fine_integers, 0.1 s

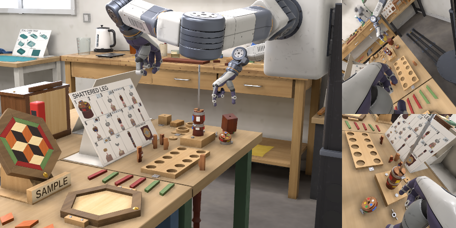R 450 -402 150, -19 12 -97, 76 65 -7, 47, tips 15 4 124, 15 90 126, 6 44 74, -10 40 66, -21 39 59. L 400 330 370, 0 0 -100, 3 100 0, 23, tips 16 -21 107, 17 -73 108, 6 -44 74, -10 -40 66, -21 -39 59. Base. Camera -315 1530 587, 46 -86 -23, -88 -47 0
45028,-40180,15019,-12254,-26431,-454,4747,1467,416,12414,1471,8968,12558,623,4358,7383,-957,4039,6592,-2106,3856,5922,39954,32975,37003,442,31410,-5,2267,1621,-2085,10670,1679,-7335,10755,600,-4369,7439,-996,-4030,6585,-2120,-3896,5930,0,0,0

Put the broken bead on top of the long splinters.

43120,-37617,11586,-10223,-27777,547,4747,1480,388,12413,1474,8984,12557,625,4341,7334,-961,4044,6581,-2074,3882,5842,39998,33000,36977,445,31417,5,2255,1658,-2039,10584,1684,-7324,10750,665,-4386,7391,-1006,-4023,6561,-2088,-3898,5934,-6,9,2
